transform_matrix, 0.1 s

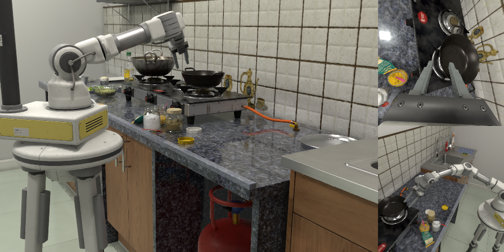R 752 -179 1096, 66 2 -75, 46 -80 39, 41. Camera -1201 -684 1276, 95 23 -23, 24 -97 1
matrix: 0.595 0.462 0.658 0.752 0.602 -0.798 0.016 -0.179 0.533 0.387 -0.753 1.096; gripper: 0.041

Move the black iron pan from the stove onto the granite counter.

matrix: 0.571 0.500 0.652 0.756 0.658 -0.753 0.002 -0.178 0.492 0.428 -0.759 1.088
